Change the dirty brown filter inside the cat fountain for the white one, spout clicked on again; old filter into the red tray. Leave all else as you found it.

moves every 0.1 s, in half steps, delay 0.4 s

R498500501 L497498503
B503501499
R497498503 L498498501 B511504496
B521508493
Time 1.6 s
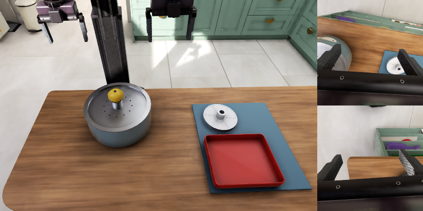C548 R421596410500600500599500513110e379562488 L510582391500600500599500514110e549485447

B531512490
B539514487
B543515486
B544516486
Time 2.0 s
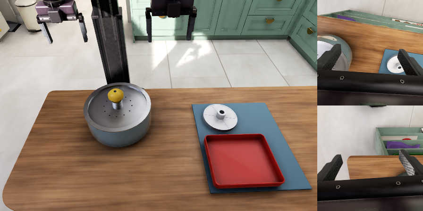C548 R421596409500600500599500512110e380562486 L510581389500600500599500513110e550485444

B541515486
B536513487
B530511490
B521508493
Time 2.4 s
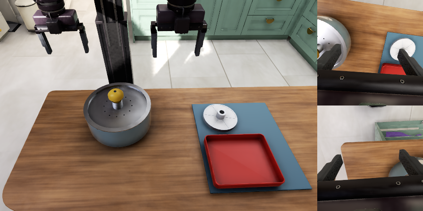C548 R427596391500600500600500509110e387562473 L514582368500600501600500509110e555485425

B510503496
hold
hold
hold
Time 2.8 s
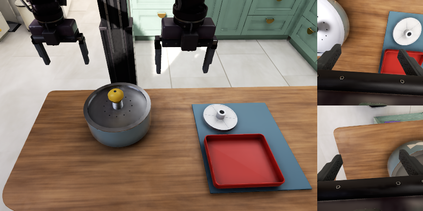C548 R430596377500600500600500505110e394562460 L517582351500600500600500505110e560484405

hold
hold
hold
hold
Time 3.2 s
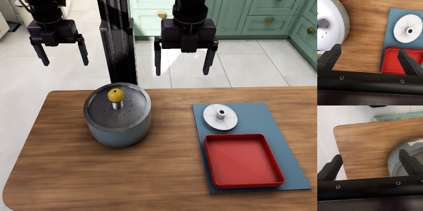C548 R430596377500600500600500505110e395562458 L516581350500600500600500505110e561484402

hold
hold
hold
hold
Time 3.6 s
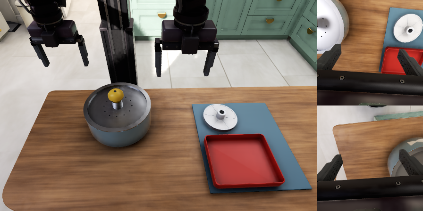C548 R430596376500600500600500505110e395562457 L517582349500600500600500505110e561485401

Re523500499
Re536498503
Re533498501
R499498503500500500460e528498499 L497498503500500500460
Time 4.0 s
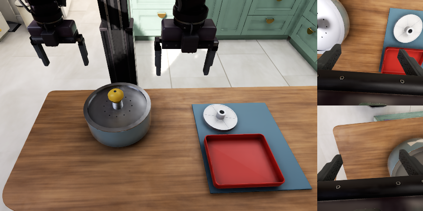C548 R430596376500600500600500505110e395562457 L516581350500600500600500505110e561485401

R501498497496500500460e512498497 L491500504498504501460
R502498490488498498460 L484502502494510502460
R505496481480494498460 L476504504491518504500
R510494472474492495460 L467506505488524507469
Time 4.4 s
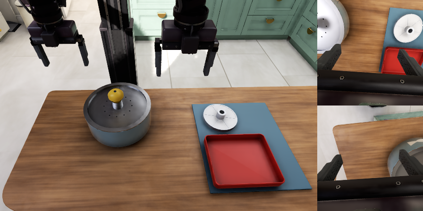C548 R430596376500600500600500505110e400562458 L517582349500600500600500505110e561485401

R515494468472486494473 L461508505484528509500
R519492466471480493500 L457510505482532510500
R519494468472476490500 L455508506482534510500
R520494470474474489500 L455508506484532509500
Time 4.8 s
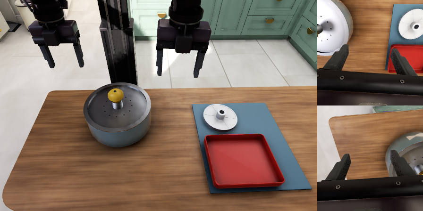C548 R432595373501599489600500507070e398561459 L513583350497600496600503495075e561485402

R521494472478472490500 L455510506484532509500
R521496476482470492500 L455508506482532510500
R519496479484468492500 L457508505482532510500e504506505
R520496481485466491500 L456508508482532510500e502508504
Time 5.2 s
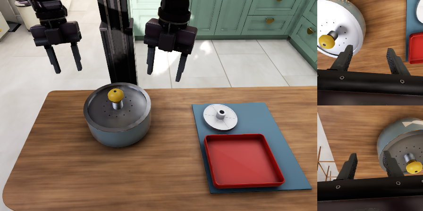C548 R436594365510595469597497523050e387562456 L504585350488598485595507470065e564487405

R521498483488466492500 L456508508482534510500e501508502
R519498483491466493500e538506482 L456508508482534510500e501510502
R518498486491464493500e533504469 L456506508482532510500
R516498487493464494500e526504463 L456508508484532509500
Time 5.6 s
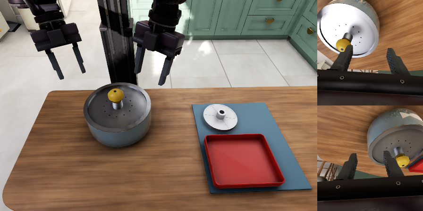C548 R441593359525589461589495546050e383561455 L494587351476594477584508446065e565489406

R515498489493464494500 L458508509486530508500
R515498489493464494500 L464506506486526508500
R516500491496464495500 L472504505490518506500
R517498493496464495500e487496438 L481500506493512503500
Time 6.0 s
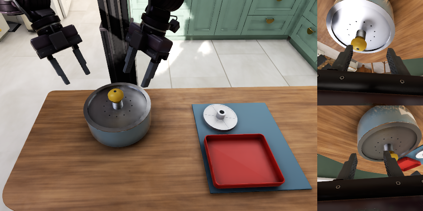C548 R446593355540584463572495569050e390562452 L484589352463589472567505426065e566491407

R514498492496464495500e460490434 L491500504496508502500
R512500493496464495500e446484432
R513500495496464495500e448478431
R512500497496464495500e455476432 L497498503
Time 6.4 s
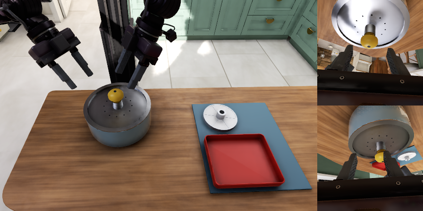C548 R450593353552581473551496586050e394562442 L477591353454584472553501415065e565494406

R510498498497468497500e466474438
R508498499497472497500e475474445
R506498500498478496500e485478459
R504500500499486498500
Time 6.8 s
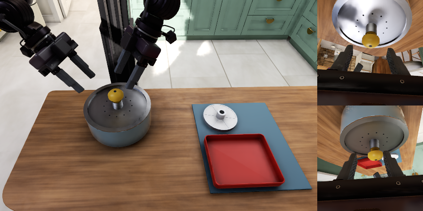C548 R453593351561578486525498597050e384559428 L477591353453584472551500414065e565494406

hold
R501498502500498500500
hold
hold
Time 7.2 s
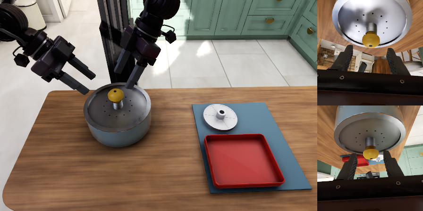C548 R455593350564577497506499600050e378554417 L477591353453584472551500414065e565494406

hold
hold
R497498503
L497498503
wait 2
L499498503
hold
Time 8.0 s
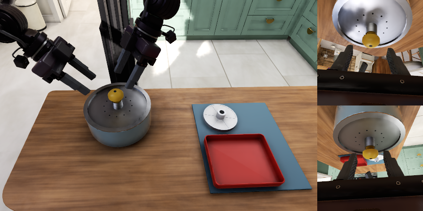C548 R455593350564577498504499600050e378553416 L477591353453584472551500414065e565494406

R501504502e491494493
R505516502e483492490
R512530502e485490489 L496504500500500500497
R518544501e491490489 L492512497
R519552499e503496492 L487524495
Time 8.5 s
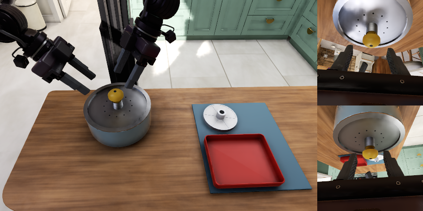C548 R455594350564577498504499600050e378553416 L477591353453584472551500414065e565494406

R520552500 L481534491
R516542502 L479538487
R507532501 L480534489
R502524504 L482528494
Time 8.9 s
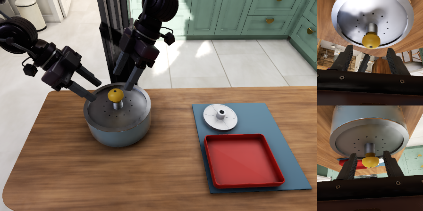C548 R458602350564577498504499600050e374552414 L476593352453584472551500414065e564495405

R500520504 L487518495
R499512503 L492510497498500501460
R499510503 L496506500498500501460
L498504501500500500460
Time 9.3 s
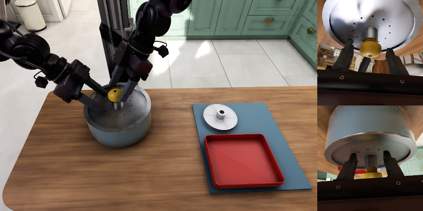C548 R461611350564577498503499600050e377552414 L472601350453584473551500414062e559500401

L497504503502500499490
L497504503502500499490
L497504503500500500490
hold
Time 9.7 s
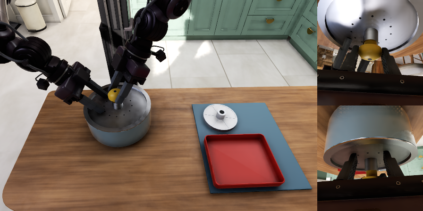C548 R461612350565576498504500600050e377552414 L470603349453583471551500414043e557502399

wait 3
L497496503
L497486503
L497476503e504482498
L497464503
R500510504 L499468503
L501474502
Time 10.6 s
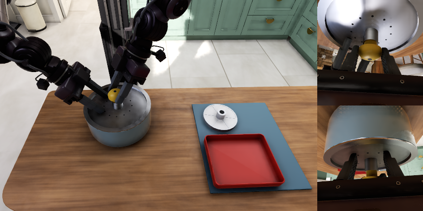C548 R461612350565576498504500600050e377552414 L470603349453584471552500414043e557502399

L500484500
hold
hold
hold
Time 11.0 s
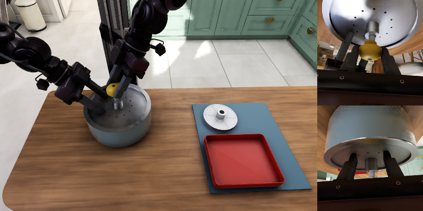C548 R462612349565576498503500600050e377552414 L470598349453584472551500414043e558498400

hold
hold
hold
L502500499
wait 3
L513492510
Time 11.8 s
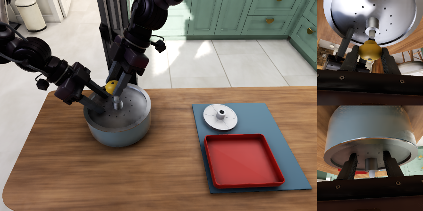C548 R462612349565576498503500600050e377552414 L470596349453584472551500414043e558498400

L527488519
L549490529
L567494541
L581500549e552482567
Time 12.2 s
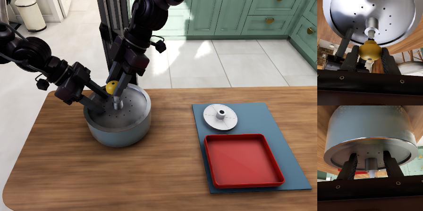C548 R462612349565576498503500600050e377552414 L470596349453584472551500414043e558498400

L589510554
L587526553
R500508504 L578546548e529514566
R502500504 L557570533
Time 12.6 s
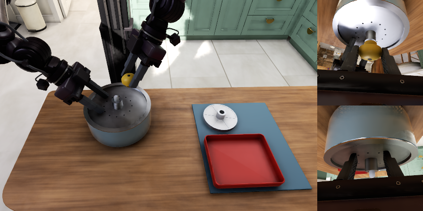C548 R462612349565576498503500600050e377552414 L482594356453584471551500414043e567496409

R504490505 L533590521
R519488503 L513596510
R530490500 L502592506
R535496501 L498572505
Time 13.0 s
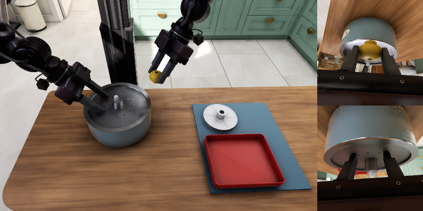C548 R462612350564576498504500600050e377552414 L501602367453583472551500414043e576495426

R533500501 L497550503
R527502502 L499536503
R520502500 L499524503e490524496
R509502501 L498512501
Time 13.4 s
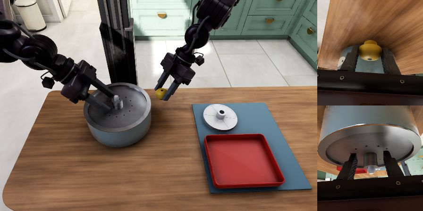C548 R467610349564577498504499600050e380553413 L504623369453584472551500414043e572504422

hold
hold
R499498503500500500460 L496498502500500500523
R499500503500500500460
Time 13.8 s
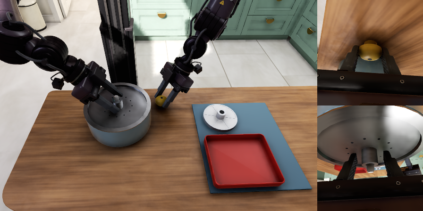C548 R473611349564577498504499600050e384553412 L504630369453584472551500414043e569510419

R499500503499500498460 L499498503
hold
R496498502498500501460
hold
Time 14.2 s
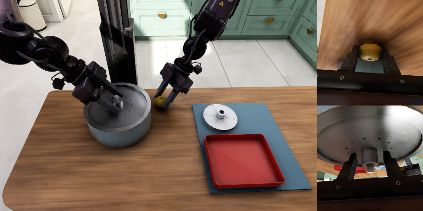C548 R473611349564577498504499600050e384552411 L504630369453584472551500414043e569511419

R497498503500500500500
hold
hold
hold
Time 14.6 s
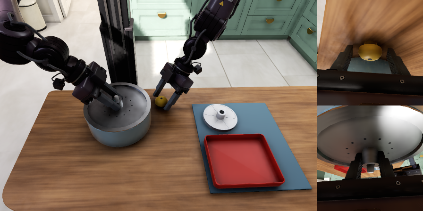C548 R473611349564577498504500600029e384553412 L504630369453583472551500414066e569511419

hold
hold
hold
L496498502
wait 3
R498484501 L505486507
R498470501 L511470511
R498452501 L516450513
R495438504 L514432512
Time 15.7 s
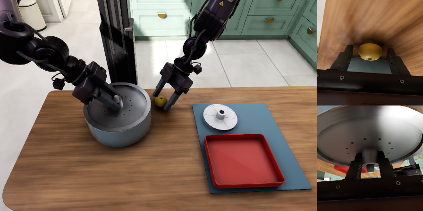C548 R473611349564576498504500600029e384553412 L503630369453584472551500414066e569511419

R487432505 L502414504
R473438507 L484406494500500500490
R444460512e451484497 L461414479
R416484517e414474501 L439432469
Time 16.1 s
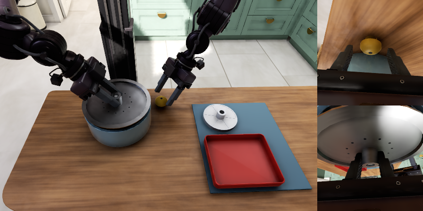C548 R473606349564577498504500600029e383552411 L506624370453584472551500414066e573506423

R403496521e400466509 L421464457
R401498522e413472521 L415494451
R403500523e422470526 L421510455e453520418
R408498523e425464527 L433514463
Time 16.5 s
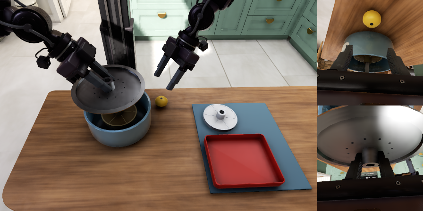C548 R467593351564577497504500600029e377550410 L503605369453583471552500414066e577498430

R418498521e440468527 L453510474
R430498518 L468506485500500500500
R448498515 L484502494
R465498510
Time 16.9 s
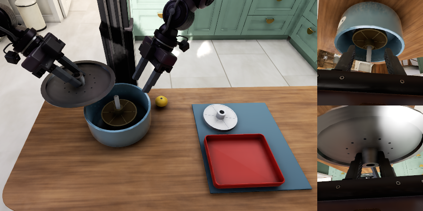C548 R445593355564577498504500600029e356544415 L486602358453584472551500414056e570501415

R484498504
R497498503
hold
hold
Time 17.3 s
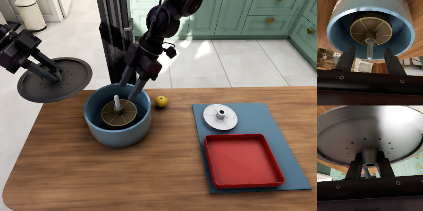C548 R429593358564576498504500600029e345538422 L478604354453584472551500414056e564504408

L499498503
hold
L496504502500500500495
L492514497
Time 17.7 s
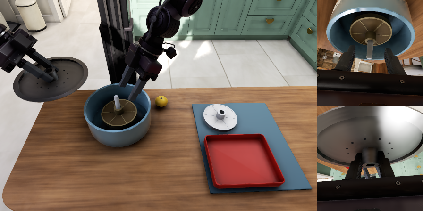C548 R427593359564577498504500600029e344537423 L478604353453584472551500414056e564504408

L486526493
L478538490
L476544488
L476540490
L482532492
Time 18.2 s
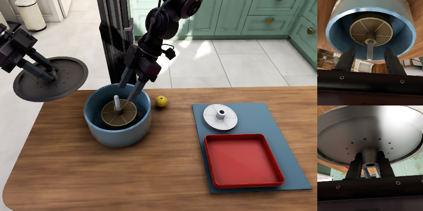C548 R427593359564577498504500600029e344537423 L477605353453584472551500414056e563505407

L487522495
L492514497498500501473
hold
L501502502
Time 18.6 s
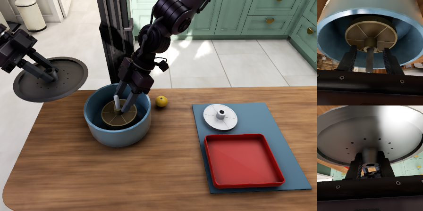C548 R427593359564577498504500600029e344537423 L472614350453584472551500414051e556511402

hold
hold
L501484502500500500497
L501466502
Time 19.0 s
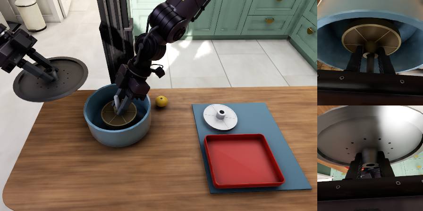C548 R427593359564577498504500600029e343537423 L470618349453583472551500414026e554514401

L499442503e511468495
L501426502
L501416502
L504416500502498499500
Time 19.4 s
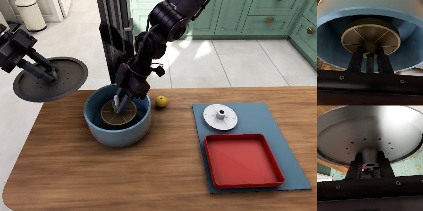C548 R427593359564577498504500600029e344537423 L470616349453583472551500414026e554513401

L527430491502492499500
L554448478500484500500
L580476469500476500500e530480531
L597498462500470500500e526488531
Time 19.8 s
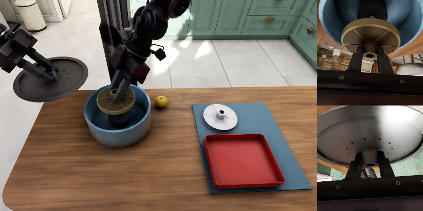C548 R427593359564577498504500600029e343537423 L470600349453584472552500414026e559505402

L604508459500468500500e524494531
L603508457498468501500e521498530
L602508458500468500500e516496524
L602508460500470500500
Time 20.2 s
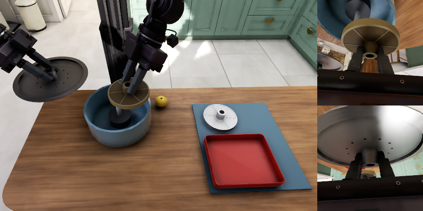C548 R427593359564577498504500600029e343537423 L484591343458584466564500423026e565499408

L602506460499468498500
L603506462499468498500
L604506459500468500500
L604508459500468500500e496502495
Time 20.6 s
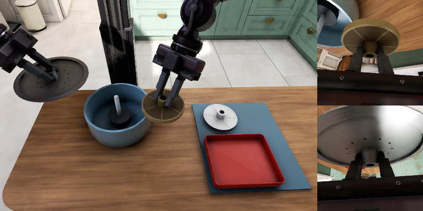C548 R427593359564577498504500600029e344537423 L507593333467584456580501441026e570498415

L601512462499468498500e494502490
L599516461499470498500e490512487
L593532464500470500500e483520475
L585548469498472501500
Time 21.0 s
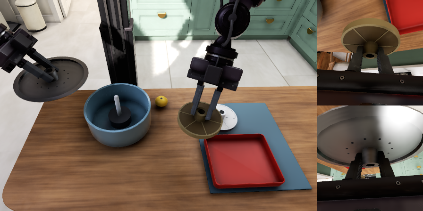C548 R427593359564577498504500600029e343537423 L530595324479584450593500462026e572498419

L562562478497480499500
L538568488499488498500
L516556496
L503538501
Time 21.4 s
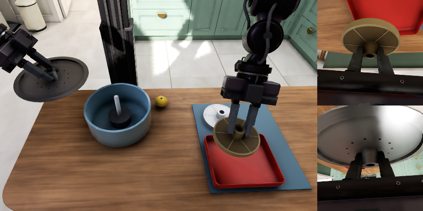C548 R428593359564577498504500600029e343537423 L552602315491584446599500485026e570500416

L497518503
hold
hold
L498508505
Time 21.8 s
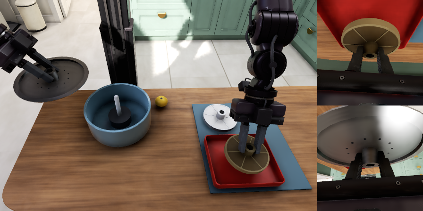C548 R428593359564577498504500600029e343537423 L560615312496584445600500492026e565509411

L499522507
L497530508
L497530508
L498524505
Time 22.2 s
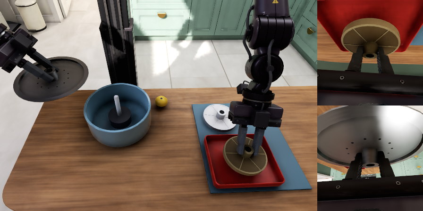C548 R427593359564577498504500600029e343537423 L560617312496584445600500492026e563510410

L499518503500498500529
L500508504
L497500503
hold
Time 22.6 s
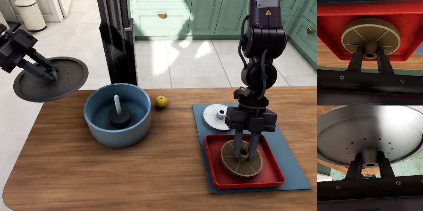C548 R427593359564577498504500600029e343537423 L559624313496584445600500492026e561514409

hold
hold
hold
hold
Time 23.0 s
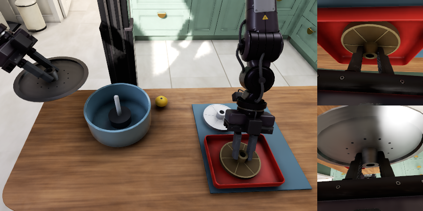C548 R427593359564577498504500600029e343537423 L559626313496584445600500493031e560516408

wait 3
L499484507
L498468512e515476505
L498452520
L497446534
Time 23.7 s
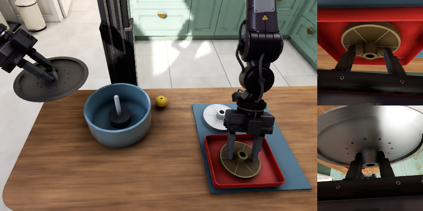C548 R427593359564577498504500600029e343537423 L559626313496584446600500493055e559516408

L493454557
L489468578
L488486592
L489498598
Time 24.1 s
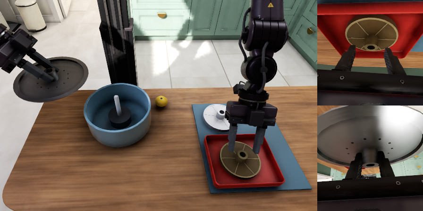C548 R427593359564577498504500600029e343537423 L559618316496584445600500493055e564511411

L487502599e525478555
L486502597
L488500585
L490502576
